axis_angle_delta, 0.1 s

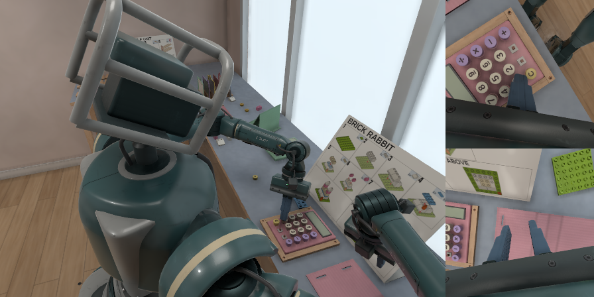R 435 -246 122, 33 0 -94, 9 -99 4, 31. L 409 15 47, -34 -20 -92, -49 87 -1, 0. Base. Camera -74 -426 715, 44 71 -55, 84 -54 -3

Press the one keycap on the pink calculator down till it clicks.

right position: 0.9 -2.5 -0.3; rotation: 0.82 -0.57 0.00 0.5
left position: 0.4 1.3 2.0; rotation: 0.37 -0.11 0.92 8.1; gripper: 0.0
base: 0.0 0.0 0.0
